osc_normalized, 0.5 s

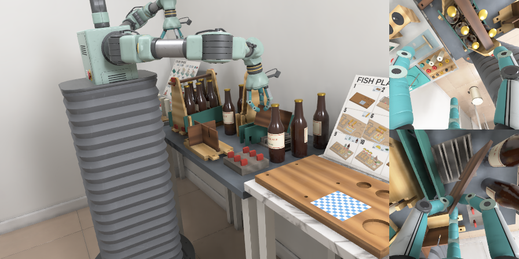R 531 -357 182, 16 0 -99, -68 -72 -11, 12, tips 0 -10 146, 14 8 146, -15 7 146. L 407 198 428, 0 0 -100, 0 -100 0, 142, tips 0 82 147, 71 -41 147, -71 -41 147. Base. Camera -226 -1399 538, 38 87 -31, 90 -43 -11

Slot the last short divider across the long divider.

[-0.120, 0.102, 0.122, 0.059, 0.113, -0.562, 1.00, 0.000, 0.000, 0.000, 0.000, 0.000, 0.000, 0.000, 0.000, 0.000, 0.000, 0.000, 0.000, 0.000, 0.000, 0.000, -1.00, 0.000, 0.000, 0.000, 0.000, 0.000, 0.000, 0.000, 0.000, 0.000, 0.000, 0.000, 0.000]
